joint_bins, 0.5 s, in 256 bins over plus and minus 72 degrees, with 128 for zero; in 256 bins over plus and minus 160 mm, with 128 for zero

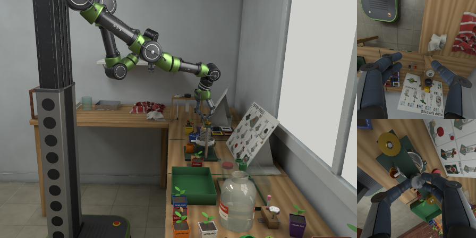R joints -19 48 31 19 -99 45, 665 -6 1022, 19 -11 -97, 87 -44 22, 17, tips 0 -17 143, 12 18 145, -12 17 146. L joints 45 7 127 -29 -102 -147, 335 542 1195, 0 0 -100, -3 100 0, 60, tips 0 39 145, 12 -38 147, -12 -38 146. Torso joints 836. Base. Camera 490 -1621 1451, 2 96 -27, 100 -1 3

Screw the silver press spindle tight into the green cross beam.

128 119 145 136 156 201 5 128 127 129 128 128 128 128 128 128 128 128 128 128 128 128 122 128 128 128 128 128 128 128 128 128 128 128 128 128
